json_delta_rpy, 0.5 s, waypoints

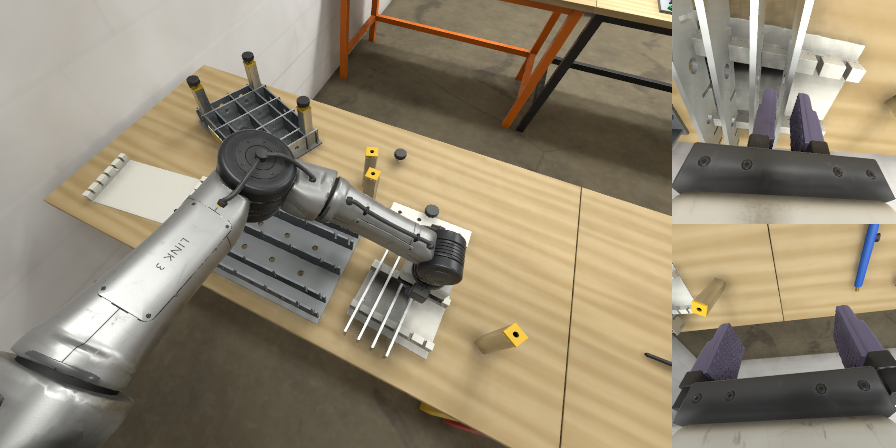R 480 -449 310, 0 0 -100, 0 -100 0, 94. L 470 -61 78, 0 0 -100, -12 -99 0, 18. Base. Head 23 60. Camera 221 26 705, 46 19 -87, 39 -92 0

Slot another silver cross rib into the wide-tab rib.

{"right": {"position": {"x": 0.1, "y": -0.4, "z": 0.6}}, "left": {"position": {"x": -0.4, "y": -0.1, "z": -29.0}, "rotation": {"roll": -0.1, "pitch": -0.1, "yaw": -0.1}}}
